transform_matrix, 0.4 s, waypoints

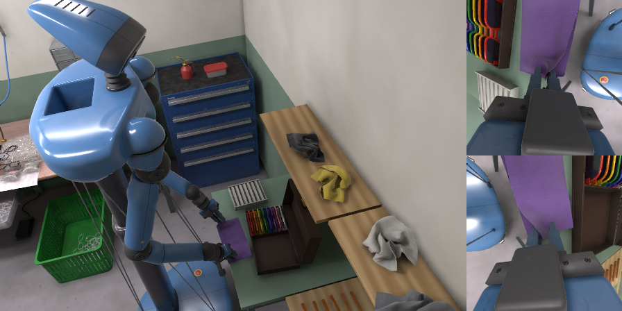R 286 -126 27, 50 30 -81, 85 -1 53, 20. L 280 88 29, 50 -31 -81, -85 0 -52, 16. Base. Camera 201 -1064 1463, 12 75 -66, 97 -24 -9
right matrix: -0.156 0.850 0.504 0.286 0.952 -0.006 0.305 -0.126 0.262 0.527 -0.808 0.027; gripper: 0.020
left matrix: -0.168 -0.852 0.496 0.280 -0.949 0.004 -0.314 0.088 0.265 -0.524 -0.809 0.029; gripper: 0.016
base: 0.000 0.000 0.000

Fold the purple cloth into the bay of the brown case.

right matrix: -0.156 0.850 0.503 0.282 0.952 -0.006 0.305 -0.130 0.262 0.526 -0.809 0.033; gripper: 0.018
left matrix: -0.167 -0.852 0.496 0.277 -0.949 0.003 -0.314 0.092 0.266 -0.524 -0.809 0.036; gripper: 0.018
